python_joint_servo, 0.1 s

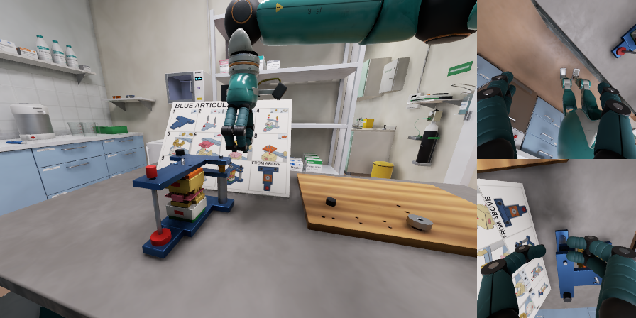R joints 96 60 -71 96 -83 91 98, 499 -185 140, 1 0 -100, -74 67 0, 28, tips 0 -24 130, 12 22 130, -12 22 130. L joints 104 78 -66 115 -69 98 -27, 398 228 232, 0 0 -100, 0 -100 0, 126, tips 0 75 145, 12 -74 147, -12 -74 147. Torso joints 468. Base. Head -24 14. Camera 193 -38 208, 88 -39 -25, -41 -91 0
right.servo_j([1.681, 1.055, -1.238, 1.669, -1.449, 1.595, 1.716])
right.gripper.move(0.028)
right.move_thumb(0.000, -0.024, 0.130)
right.move_index(0.012, 0.022, 0.130)
right.move_middle(-0.012, 0.022, 0.130)
left.servo_j([1.812, 1.364, -1.158, 2.009, -1.204, 1.704, -0.475])
left.gripper.move(0.126)
left.move_thumb(0.000, 0.075, 0.145)
left.move_index(0.012, -0.074, 0.147)
left.move_middle(-0.012, -0.074, 0.147)
torso.move(0.468)
base.move(0.000, 0.000, 0.000)
head.move(-0.419, 0.250)

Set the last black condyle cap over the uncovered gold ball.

right.servo_j([1.620, 1.203, -1.229, 1.785, -1.436, 1.565, 1.683])
right.move_thumb(0.000, -0.023, 0.130)
left.servo_j([1.811, 1.363, -1.159, 2.008, -1.206, 1.704, -0.475])
